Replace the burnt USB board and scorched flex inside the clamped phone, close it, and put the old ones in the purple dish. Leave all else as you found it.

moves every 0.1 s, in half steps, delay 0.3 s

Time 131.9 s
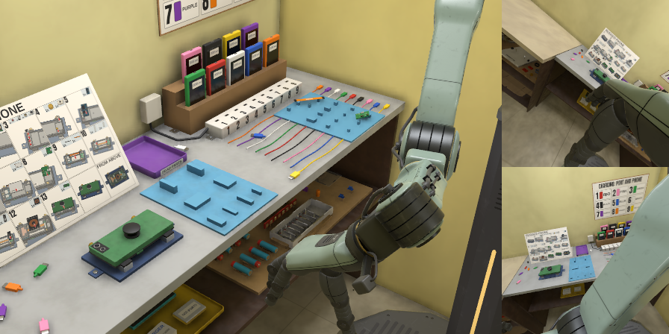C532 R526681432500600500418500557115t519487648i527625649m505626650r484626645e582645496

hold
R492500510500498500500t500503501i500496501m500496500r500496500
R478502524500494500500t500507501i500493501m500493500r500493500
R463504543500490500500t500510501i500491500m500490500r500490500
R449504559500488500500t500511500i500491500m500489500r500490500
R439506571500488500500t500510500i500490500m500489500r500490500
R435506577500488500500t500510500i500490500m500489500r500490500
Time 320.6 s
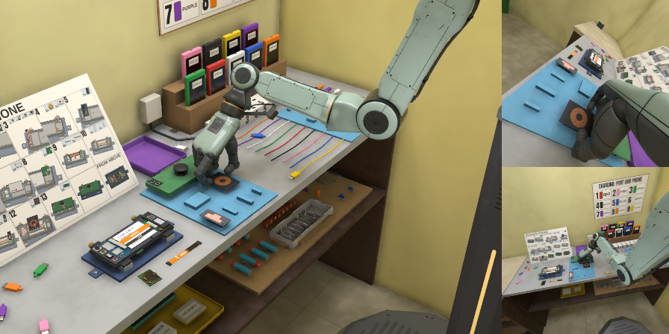C532 R482717583500600501431500428029t522523630i522589631m508552583r486549574e576664571

R500490500t500507498m500500497r500501497
R500486500
R500478500m500501498r500501498
R500474500
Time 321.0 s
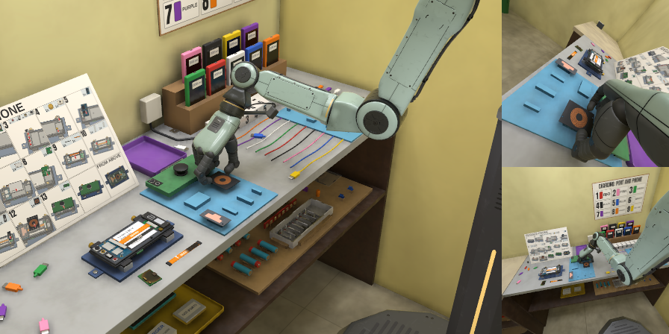C532 R482716584500600501431500428029t522523630i522589631m508552579r486550571e576664571

R500484500
hold
hold
R492488490
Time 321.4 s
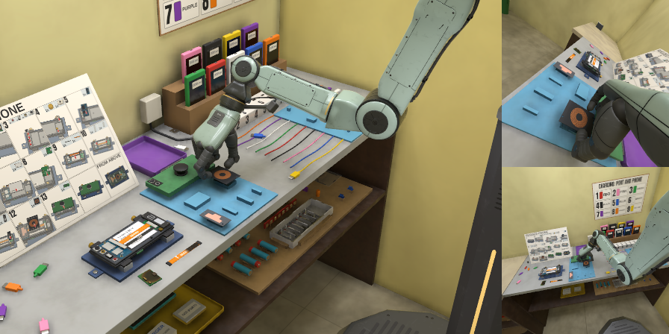C532 R482711584499600501431500428029t522523630i522589631m508553577r486551568e576664572

R482478476
R465480454
R449490433500498500500
R441496421
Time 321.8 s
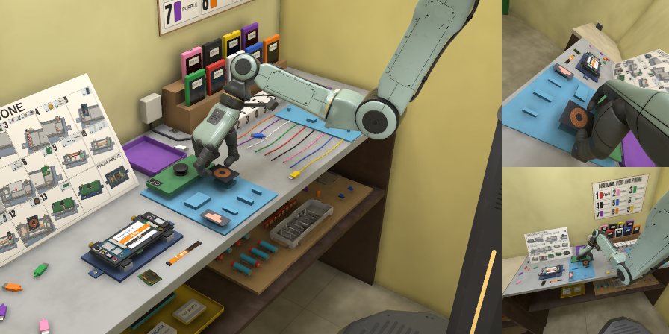C532 R480709582500600501431500428029t522523630i522589631m508553577r486551568e575663571

R437500417498498500500
R437498415
R437498415
R437500413
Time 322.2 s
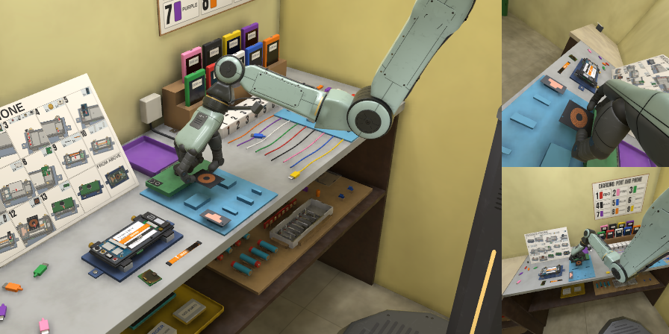C532 R469707567500600501432501427029t522523630i522589631m508553577r486551568e566661568

R437500413498498502500
R435500415
R437500417
R441500421
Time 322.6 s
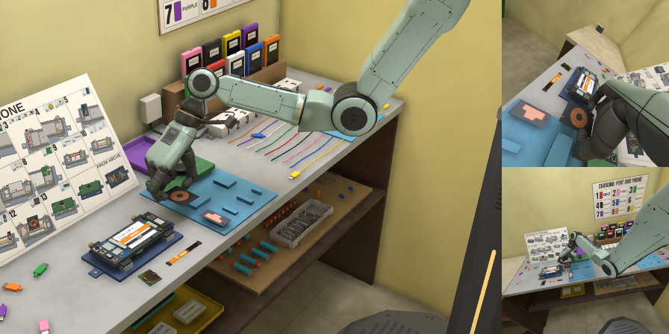C532 R455707547501600500432501426029t522523630i522589631m508553577r486551568e555655563

R447504429498498502500
R461510449
R478516470
R490512488
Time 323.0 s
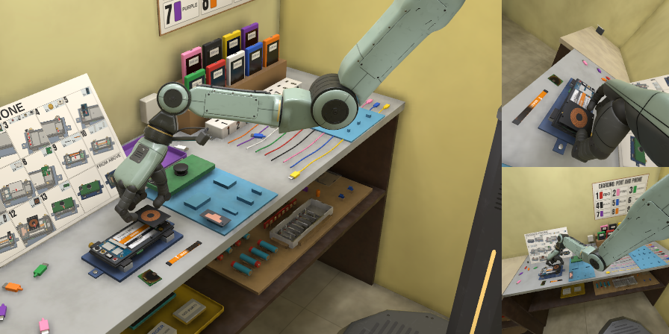C532 R441708529501600500433500426029t522523630i522589631m508553577r486551568e541647556

hold
hold
hold
R500506500
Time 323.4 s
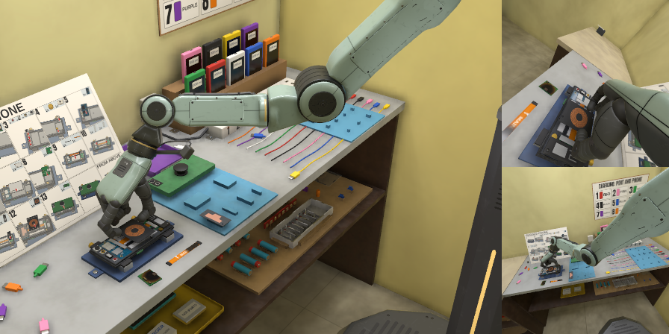C532 R436710523501600499434500425029t522523630i522589631m508553577r486551568e538644554

R500510500502502500500
R500510500
R500508502t500506499i500495499m500501499r500501499
Rt500502500i500498500m500500499r500500499
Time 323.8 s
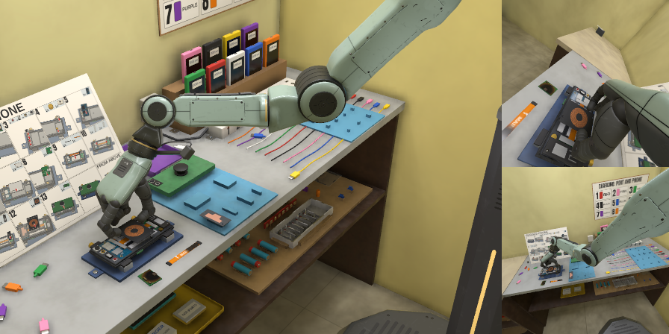C532 R437711523500600499433500425029t522523630i522589631m508553577r486551568e538644554

Rt500500501i500500501m500499500r500499500
R500500500t500499502i500501502m500499501r500499501
R500498500t498499502i500502502
R500496500
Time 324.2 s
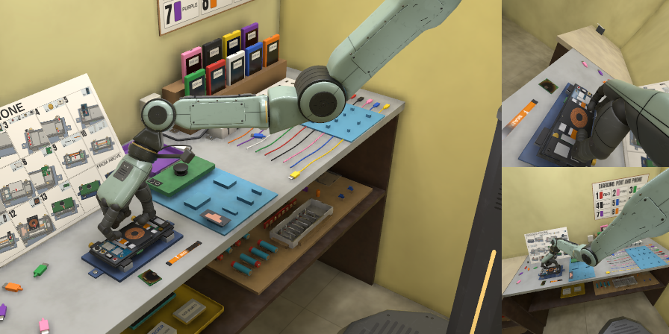C532 R437712523500600500433500426029t522523630i522589631m508554576r486551567e538644554

R500494500t500499501
R500486500i499501501
R500476500t501499500m500499506r500499505
R500464500t500499500m500499508r500498507
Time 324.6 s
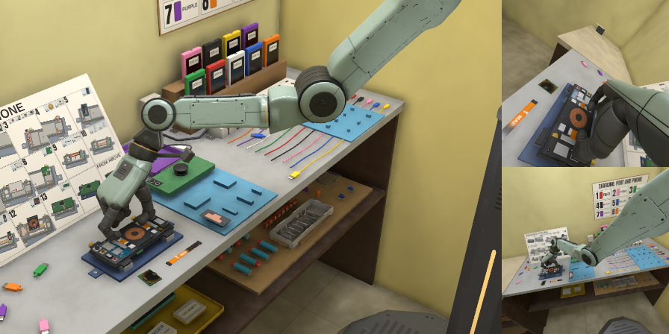C532 R437712523500600500433500426031t520522632i522591633m508553577r486551568e538644554

R500460500m500499508r500498508
R500476500m500501507r500499506
R500494500r500500504
hold
